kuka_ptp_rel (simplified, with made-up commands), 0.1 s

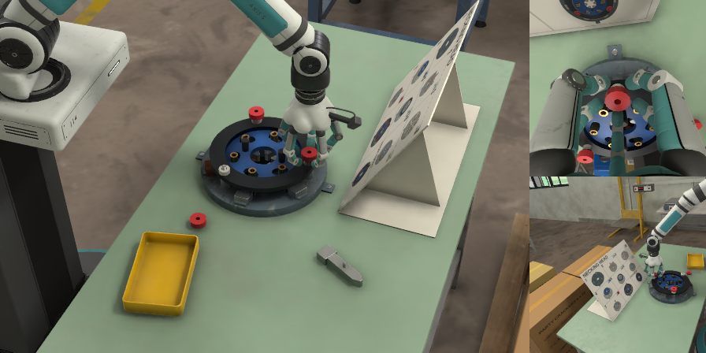R joints -14 39 99 0 42 168, 594 137 889, 0 0 -100, -90 -44 0, 43, tips 0 -30 146, 28 -9 146, 17 24 147, -18 24 146, -28 -9 147. Torso joints 698. Base. Camera 963 -1196 2108, -24 69 -68, 95 31 -2

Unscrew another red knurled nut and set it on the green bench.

PTP_REL {A1 -0.04, A2 -0.13, A3 0.24, A4 -0.12, A5 -0.33, A6 -0.52}
GRIP(24.5)
SET_thumb({thumb_x 0.0, thumb_y 3.2, thumb_z 0.0})
SET_index({index_x -3.3, index_y 0.9, index_z 0.1})
SET_middle({middle_x -2.1, middle_y -2.7, middle_z 0.1})
SET_ring({ring_x 2.1, ring_y -2.5, ring_z 0.1})
SET_little({little_x 1.6, little_y 0.2, little_z 0.1})
